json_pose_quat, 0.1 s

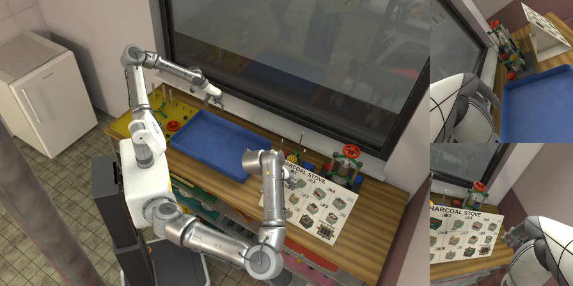R 531 -176 1256, 0 0 -100, 100 0 0, 104, tips 9 -10 133, 25 112 135, 6 113 135, -11 113 131. L 465 533 1079, 1 -1 -100, -90 44 -1, 44, tips 12 -9 134, 17 -93 136, 6 -47 80, -11 -43 71. Base. Camera 100 -908 2407, 16 65 -74, 97 -25 -1
{"right": {"position": [0.531, -0.176, 1.256], "rotation": [0.001, 0.707, 0.707, -0.002], "gripper": 0.104, "thumb": [0.009, -0.010, 0.133], "index": [0.025, 0.112, 0.135], "middle": [0.006, 0.113, 0.135], "ring": [-0.011, 0.113, 0.131]}, "left": {"position": [0.465, 0.533, 1.079], "rotation": [0.003, -0.530, 0.848, -0.005], "gripper": 0.044, "thumb": [0.012, -0.009, 0.134], "index": [0.017, -0.093, 0.136], "middle": [0.006, -0.047, 0.080], "ring": [-0.011, -0.043, 0.071]}, "base": [0.000, 0.000, 0.000]}

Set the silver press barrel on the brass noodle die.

{"right": {"position": [0.534, -0.177, 1.254], "rotation": [0.000, 0.707, 0.707, -0.001]}, "left": {"position": [0.467, 0.531, 1.079], "rotation": [0.002, -0.530, 0.848, -0.003], "gripper": 0.045}, "base": [-0.004, 0.002, 0.015]}
